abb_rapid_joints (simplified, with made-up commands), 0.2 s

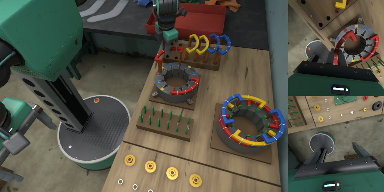R joints 10 123 5 127 -54 82 -147, 372 -397 361, 0 0 -100, 0 -100 0, 110. L joints 97 47 -99 115 -87 84 113, 514 193 174, -1 -1 -100, 71 -70 0, 13. Torso joints 586. Base. Camera 679 -437 729, -26 53 -81, 94 32 -9
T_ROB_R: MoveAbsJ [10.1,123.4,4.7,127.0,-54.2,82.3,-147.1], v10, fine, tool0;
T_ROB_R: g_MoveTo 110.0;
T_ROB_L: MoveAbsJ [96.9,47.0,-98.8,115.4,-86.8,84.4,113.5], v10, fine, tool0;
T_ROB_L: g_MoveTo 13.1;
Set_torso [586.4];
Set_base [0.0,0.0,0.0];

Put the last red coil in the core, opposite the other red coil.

T_ROB_L: MoveAbsJ [96.5,46.8,-99.0,115.6,-87.6,84.0,114.2], v30, fine, tool0;
T_ROB_L: g_MoveTo 0.1;
